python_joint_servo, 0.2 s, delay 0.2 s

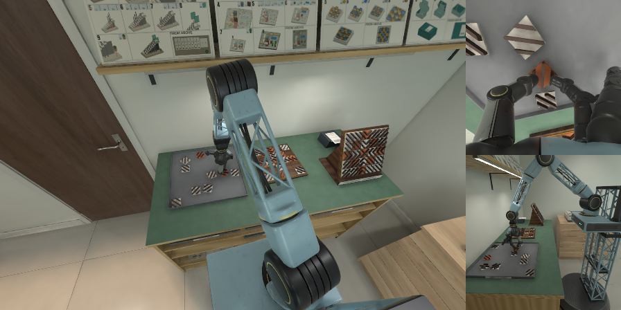R joints -12 48 -7 105 12 28 23, 702 76 43, 0 0 -100, 90 -43 0, 22, tips 0 -21 176, 30 119 162, 0 24 178, -30 119 162. Torso joints 649. Base. Head -14 47. Camera 17 184 920, 66 -17 -73, -24 -97 0
arm.servo_j([-0.211, 0.841, -0.121, 1.834, 0.203, 0.481, 0.396])
arm.gripper.move(0.022)
arm.move_thumb(0.000, -0.021, 0.176)
arm.move_index(0.030, 0.119, 0.162)
arm.move_middle(0.000, 0.024, 0.178)
arm.move_ring(-0.030, 0.119, 0.162)
torso.move(0.649)
base.move(0.000, 0.000, 0.000)
head.move(-0.247, 0.821)

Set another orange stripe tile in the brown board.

arm.servo_j([-0.207, 0.801, -0.127, 1.847, 0.195, 0.510, 0.391])
arm.gripper.move(0.007)
arm.move_thumb(0.000, -0.014, 0.173)
arm.move_index(0.030, 0.107, 0.170)
arm.move_middle(0.000, 0.012, 0.174)
arm.move_ring(-0.030, 0.106, 0.171)
